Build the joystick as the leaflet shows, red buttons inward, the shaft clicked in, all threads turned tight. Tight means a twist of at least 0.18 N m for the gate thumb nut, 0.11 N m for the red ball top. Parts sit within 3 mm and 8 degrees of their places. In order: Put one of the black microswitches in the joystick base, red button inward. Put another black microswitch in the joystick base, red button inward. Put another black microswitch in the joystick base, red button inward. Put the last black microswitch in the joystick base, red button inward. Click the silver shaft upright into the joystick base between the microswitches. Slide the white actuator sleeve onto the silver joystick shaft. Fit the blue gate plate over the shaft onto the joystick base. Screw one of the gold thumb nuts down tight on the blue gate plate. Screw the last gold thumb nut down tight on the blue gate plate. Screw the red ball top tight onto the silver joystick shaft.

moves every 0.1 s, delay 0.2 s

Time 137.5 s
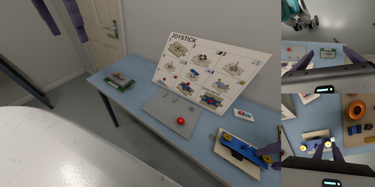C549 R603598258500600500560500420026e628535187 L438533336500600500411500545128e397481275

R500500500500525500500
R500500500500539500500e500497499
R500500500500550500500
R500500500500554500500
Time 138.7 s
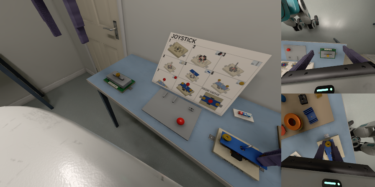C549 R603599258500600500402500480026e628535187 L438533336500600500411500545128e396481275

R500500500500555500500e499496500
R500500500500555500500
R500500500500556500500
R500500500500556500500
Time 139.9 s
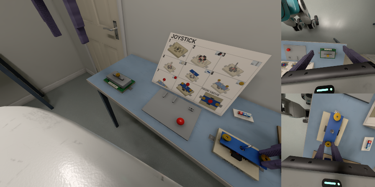C549 R603599258500600500564500577026e628535187 L438533336500600500411500545128e396481275

hold
hold
R500499500500500500500
R500499500500500500510
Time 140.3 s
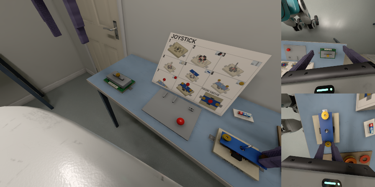C549 R603599258500600500579500561026e628535187 L438533336500600500411500545128e396481275

R500499500500499500507
R500499500500497500500
R500499500500489500500
R500500500500478500500e499497501
R500501500500463500500
R499500500500451500500
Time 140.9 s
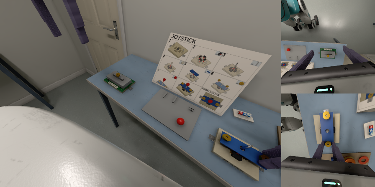C549 R603599258500600500571500570033e628535187 L438533336500600500411500545128e396481275

R499500499500446500500
R500500500500445500500
R500500500499445500500e500497501
R500500500499444500500
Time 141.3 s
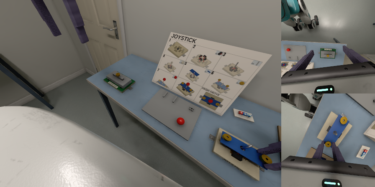C549 R603599258500600500506500600033e628535187 L438533336500600500411500545128e396481275

R500500500500444500500
R500501500500445500500
R500500500500445500500
R500500500500445500500
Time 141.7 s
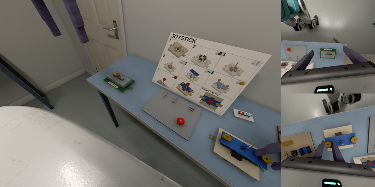C549 R603599258500600500430500571033e628535187 L438533336500600500411500545128e396481275

R500500500500445500500e500499499
R500500500500445500500
R500500500500445500500
R501500500500444500500
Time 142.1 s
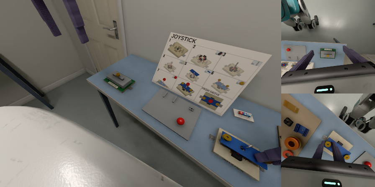C549 R603599258500600500400500496033e628535187 L438533336500600500411500545128e396481275

R501500500500444500500e499499501
R500500500500445500500
R500500500500445500500
R500500500500445500500
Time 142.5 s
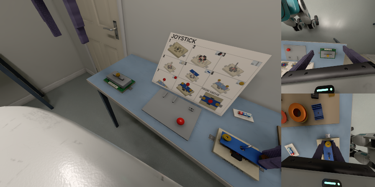C549 R603599258500600500436500423033e628535187 L438533336500600500411500545128e396481275

R500500500500445500500e500499499
R500500500500445500500
R500500500500444500500
R500500500500444500500
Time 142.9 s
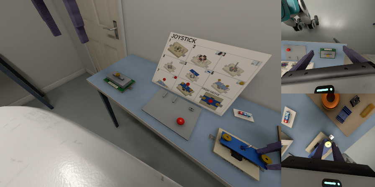C549 R603599258500600500514500401033e628535187 L438533336500600500411500545128e396481275

R500500500500445500500e499498500
R500500500500446500500
R500500500500452500500
R500500500500462501479
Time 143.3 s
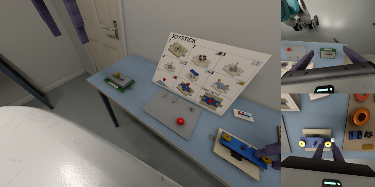C549 R603599258500600500583500444033e628535187 L438533336500600500411500545128e396481275

R500500500500479500500
R500500500500496500500
R500500500500510500500
R500500500500522500500
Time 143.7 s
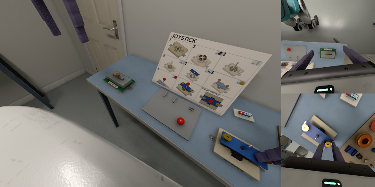C549 R603599258500600500599500486033e628535187 L438533336500600500411500545128e396481275

R500500500500537500500
R500500500500549500500e500498498
R500500500500554500500
R500500500500555500500
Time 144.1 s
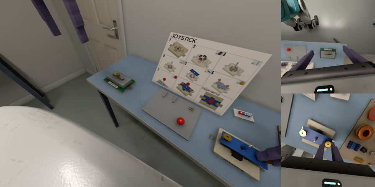C549 R603599258500600500585500447026e628535187 L438533336500600500411500545128e396481275

R500500500500556500500
R500500500500556500500e499496500
R500500500500555500500
R500500500500555500500
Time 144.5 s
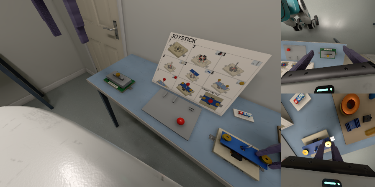C549 R603599258500600500517500401026e628535187 L438533336500600500411500545128e396481275

R500500500500556500500
R500500500500556500500
R500500500500555500500
R500500500500555500500
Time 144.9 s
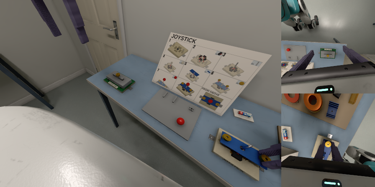C549 R603599258500600500438500421026e628535187 L438533336500600500411500545128e396481275

R500500500499555500500e500498501
R500499500499555500500
R500499500500556500500
R500499500500556500500
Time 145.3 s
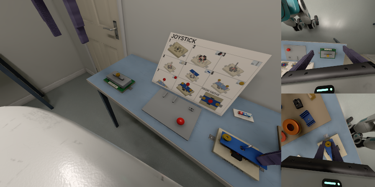C549 R603599258500600500400500493026e628535187 L438533336500600500411500545128e396481275

R500499500500555500500
R500499500500555500500e499497500
R500499500500555500500
R500499500500555500500
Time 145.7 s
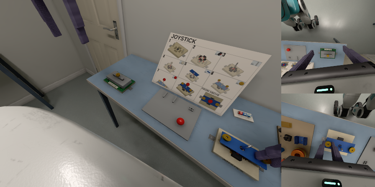C549 R603599258500600500428500569026e628535187 L438533336500600500411500545128e396481275

R500499500500556500500
R500499500500556500500
R500499500500555500500e499497501
R500499500499554500500
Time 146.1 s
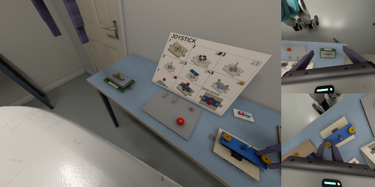C549 R603599258500600500503500600026e628535187 L438533336500600500411500545128e396481275

R500499500499548500500
R500499500500538500500
R500499500500522500500
R500499500500508500500
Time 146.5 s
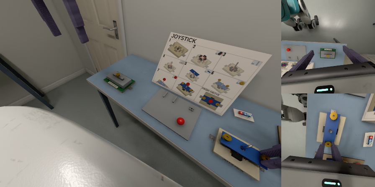C549 R603599258500600500571500571026e628535187 L438533336500600500411500545128e396481275

hold
hold
R500499500500499500510
R500499500500497500507
R500499500500487500500
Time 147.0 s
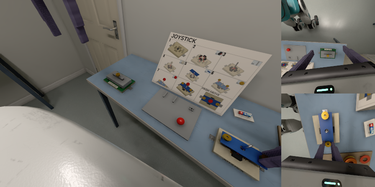C549 R603599258500600500579500561026e628535187 L438533336500600500411500545128e396481275

R500499500500475500500
R500499500500462500500
R500501500500451500500e500499499
R500501500500446500500
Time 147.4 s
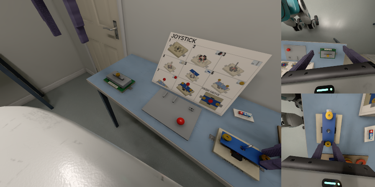C549 R603599258500600500560500580033e628535187 L438533336500600500411500545128e396481275

R500500499500445500500
R499500500500444500500
R500500500500444500500e500499499
R500500500500445500500
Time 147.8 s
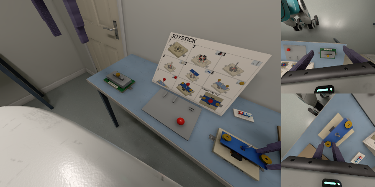C549 R603599258500600500483500599033e628535187 L438533336500600500411500545128e396481275

R500500500500445500500
R500500500500445500500
R500500500500445500500e499497501
R500500500500445500500
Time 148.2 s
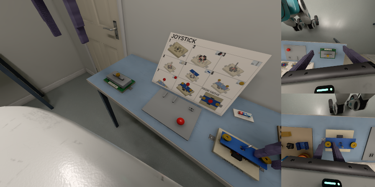C549 R603599258500600500415500553033e628536187 L438533336500600500411500545128e396481275

R500499500500444500500
R500500500500444500500
R500500500500445500500
R500500500500445500500
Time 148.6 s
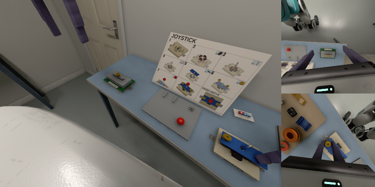C549 R603599258500600500404500473033e628535187 L438533336500600500411500545128e396481275

R500500500500445500500e500499499
R500500500500445500500
R500500500500445500500
R500500500500445500500
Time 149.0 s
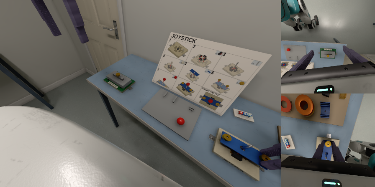C549 R603599258500600500455500411033e628535187 L438533336500600500411500545128e396481275

R500500500500445500500e500498498
R500500500500450500500
R500500500500459500479
R500500500500477500500
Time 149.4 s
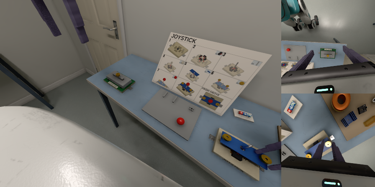C549 R603599258500600500535500406033e628535187 L438533336500600500411500545128e396481275

hold
R500500500500503500500
R500500500500511500500
R501500500500529500500
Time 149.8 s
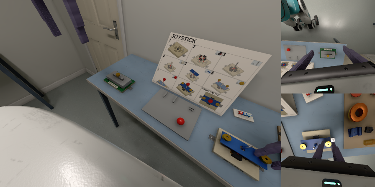C549 R603599258500600500560500420033e628535187 L438533336500600500411500545128e396481275

R501500500500546500500
R500500500500554500500
R500500500500555500500e499497499
R500500500500555500500
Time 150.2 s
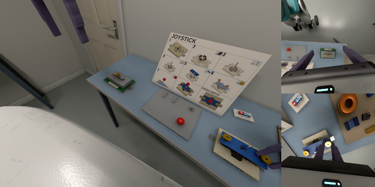C549 R603599258500600500513500401024e628536187 L438533336500600500411500545128e396481275

R500500500500555499500
R500500500500555499500
R500500500500555500500
R500500500500556500500e500498499
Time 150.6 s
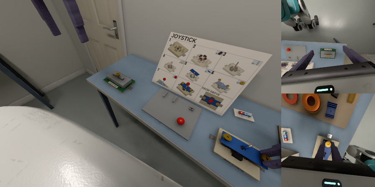C549 R603598258500600500436500424024e628535187 L438533336500600500411500545128e397481275

R500500500500556500500
R500500500500555500500
R500500500500555500500
R500500500500556500500
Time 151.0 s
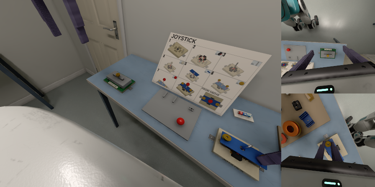C549 R603599258500600500400500497024e628535187 L438533336500600500411500545128e396481275

R500500500500556500500e499497500
R500500500500555500500
R500500500500555500500
R500500500500555500500
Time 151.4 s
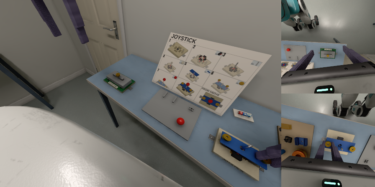C549 R603599258500600500431500572024e628535187 L438533336500600500411500545128e396481275

R500500500500553500500
R500500500499538500500
R500500500499521500500
R500500500500509500500
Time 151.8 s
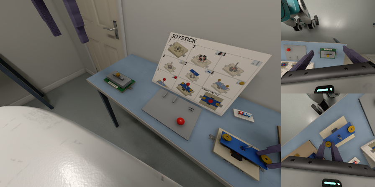C549 R603599258500600500502500600024e628535187 L438533336500600500411500545128e396481275

R500500500500503500500
hold
hold
hold
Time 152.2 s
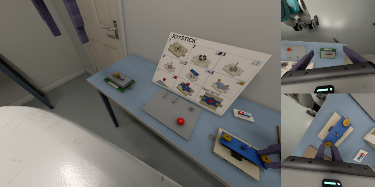C549 R603599258500600500515500599024e628535187 L438533336500600500411500545128e396481275

hold
R500501500
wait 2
R500501500500510500500
R500501500500521500500e499496500
R500501500500525500500
R500501500500524500500
R500501500500516500500
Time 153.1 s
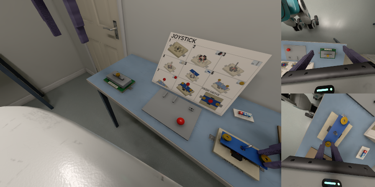C549 R603598258500600500534500594024e628534187 L438533336500600500411500545128e397481275

hold
hold
R500501500500507500500
R500501500500513500500
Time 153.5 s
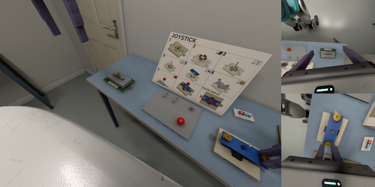C549 R603598258500600500550500587024e628534187 L438532336500600500411500545128e397481275

R500501500500515500500
R500501500500515500500
R500501500500510500500
hold
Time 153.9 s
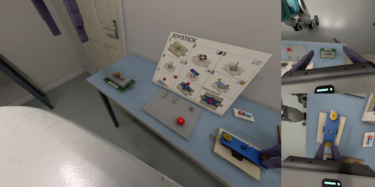C549 R603598258500600500564500577025e628534187 L438532336500600500411500545128e397481275

hold
R500500500500501500510
R500500500500501500508
hold
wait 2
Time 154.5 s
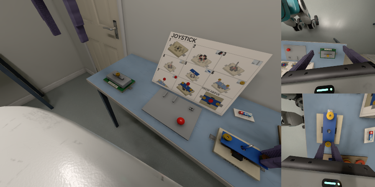C549 R603598258500600500568500573025e628534187 L438532336500600500411500545128e397481275

hold
R500499500
R500493500
R499484500500498500500
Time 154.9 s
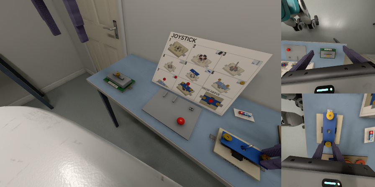C549 R603598258500600500568500573033e628534187 L438532336500600500411500545128e397481275

R493472504500492500500
R485464510500484500513
R473472519499471500500
R463485525499460500500
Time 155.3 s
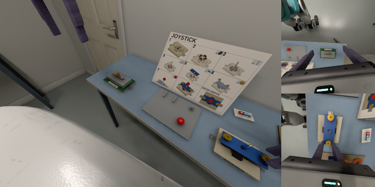C549 R601589259500600501562500579033e628531191 L438532336500600500411500545128e397481275

R458495528500455500500e495490547
R456499528500454500500e491490549
R456500528500454500500
R457501528500454501500
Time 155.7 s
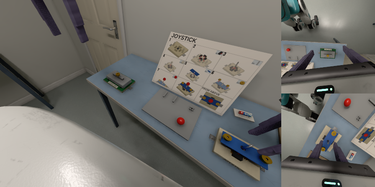C549 R585584270500600500506500600046e626527212 L438533336500600500411500545128e396481275

R457500529500454501500
R457500529501453501500
R457501528501453501500
R458504527501455501500e472501540
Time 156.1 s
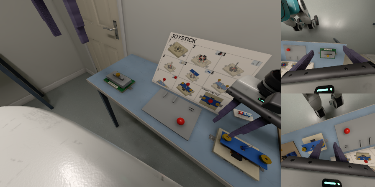C549 R565584282500600499440501580046e617527233 L438533336500600500411500545128e396481275

R463515524500460500500e474506534
R470528520500467500500e479514526
R482533512501481500500e489517514
R493532504501493501500e496515505
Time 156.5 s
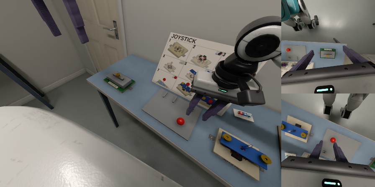C549 R548588293500600499404501528046e605530249 L438533336500600500411500545128e397481275

R499524500501498501500
R501514500
R501506500
hold
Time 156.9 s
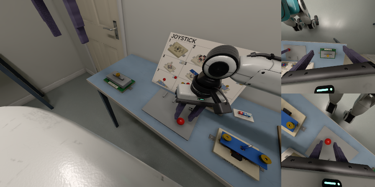C549 R545600295500600500401500516046e605535250 L438533336500600500411500545128e396481275

hold
hold
hold
R500500501500495500500
R500501501500490500500
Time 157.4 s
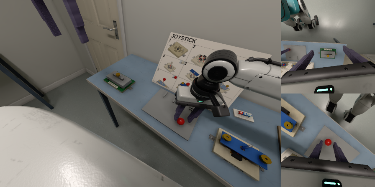C549 R545601295500600500401500516046e605535250 L438533336500600500411500545128e396481275

R500501500500486500500
R500501499500484500500
R500501500500483500500
R501501500500483500500
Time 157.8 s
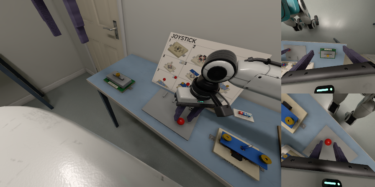C549 R545602295500600500400500500046e605536250 L438533336500600500411500545128e396481275

R500502500500483500500
R500503500500484499500
R500510500500488499500
R500516500500493500500
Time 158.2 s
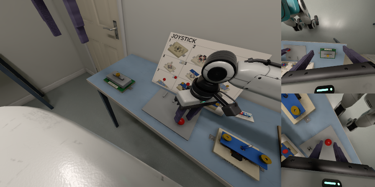C549 R545602295500600500403500474046e605537250 L438533336500600500411500545128e396481275

R500515500
R500511500500499500500
hold
hold
